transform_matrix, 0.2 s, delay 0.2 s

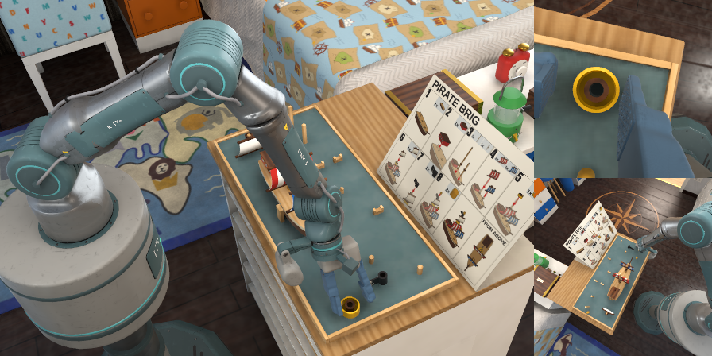R 554 -216 48, 7 -41 -91, -98 -19 1, 57. Base. Camera 425 -875 1152, 2 70 -72, 99 -13 -10
matrix: 0.173 -0.982 0.075 0.554 -0.891 -0.189 -0.413 -0.216 0.420 0.005 -0.907 0.048; gripper: 0.057
base: 0.000 0.000 0.000

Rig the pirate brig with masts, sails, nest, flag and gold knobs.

matrix: 0.173 -0.982 0.077 0.557 -0.890 -0.189 -0.414 -0.220 0.421 0.003 -0.907 0.038
